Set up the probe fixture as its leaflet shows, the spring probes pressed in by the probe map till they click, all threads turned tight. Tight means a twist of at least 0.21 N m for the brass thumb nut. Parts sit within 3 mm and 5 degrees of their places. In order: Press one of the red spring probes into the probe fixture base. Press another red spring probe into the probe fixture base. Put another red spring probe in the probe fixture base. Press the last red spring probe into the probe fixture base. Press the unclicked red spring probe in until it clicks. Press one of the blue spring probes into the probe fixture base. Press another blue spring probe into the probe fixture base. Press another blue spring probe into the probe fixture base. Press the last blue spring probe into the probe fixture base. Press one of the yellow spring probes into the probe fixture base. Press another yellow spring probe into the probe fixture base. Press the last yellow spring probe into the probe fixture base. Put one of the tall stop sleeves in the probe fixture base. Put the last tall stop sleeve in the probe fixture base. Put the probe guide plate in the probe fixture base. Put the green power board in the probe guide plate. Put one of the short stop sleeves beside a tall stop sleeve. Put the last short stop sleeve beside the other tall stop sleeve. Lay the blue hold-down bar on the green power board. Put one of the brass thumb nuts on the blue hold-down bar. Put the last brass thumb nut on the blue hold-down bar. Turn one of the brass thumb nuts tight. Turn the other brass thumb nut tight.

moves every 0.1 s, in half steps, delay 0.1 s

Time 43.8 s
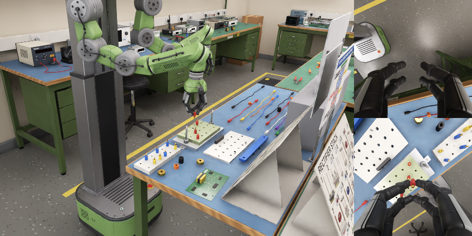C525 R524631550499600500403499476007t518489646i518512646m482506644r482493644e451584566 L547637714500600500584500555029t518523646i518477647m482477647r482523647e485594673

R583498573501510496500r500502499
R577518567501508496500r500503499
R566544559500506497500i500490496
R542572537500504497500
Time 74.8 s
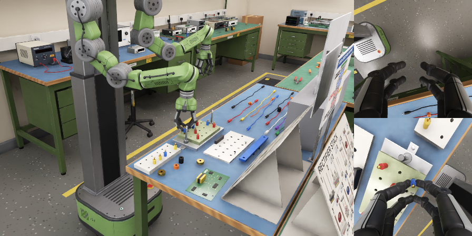C525 R513653551500600500401500511006t519490646i518512646m482505644r482495644e438600569 L546637714500600500584500555029t518523646i518477647m482477647r482523647e485594673

R496518499
R494520500
hold
hold
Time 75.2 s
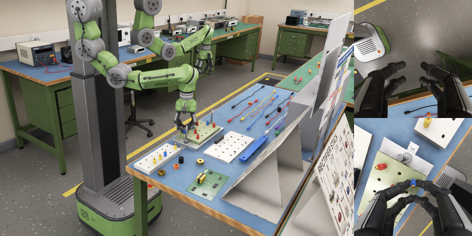C525 R513655551500600499401501511005t519490646i518512646m482505644r482495644e438600569 L546637714500600500584500555029t518523646i518477647m482477647r482523647e485594673

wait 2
R496506499t500519490i500471484m500478486r500523486
R496504499t500507497i500489496m500492496r500508496
R496502499t500499500i500500501m500501500r500499500
R496496499t500499500i500501500m500501500r500499500
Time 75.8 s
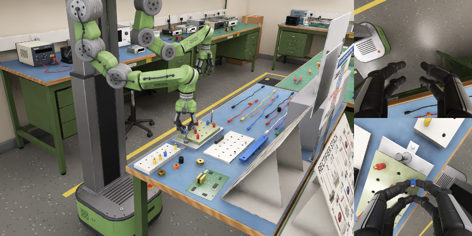C525 R513655552500600500401500510007t519489646i518512646m482506644r482495644e438600569 L546637714500600500584500555029t518523646i518477647m482477647r482523647e485594673

R496478499t500499500i500502500m500501500r500499500
R496454499t500499500m500502500r500498500
R497424500t500498500i500503500m500503500r500497500
R493408496t500497500m500505501r500495501
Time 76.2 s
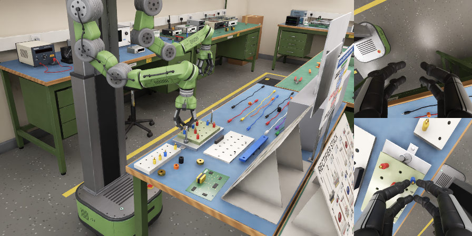C525 R513649551500600500401500510011t519487646i518514646m482508644r482492644e438599569 L547637714500600500584500555029t518523646i518477647m482477647r482523647e485594673

R481420469t500497500m500506502r500493502
R468450439m500506502r500494502
R460494416r500495501
R456528409t500499500m500503501r500497501
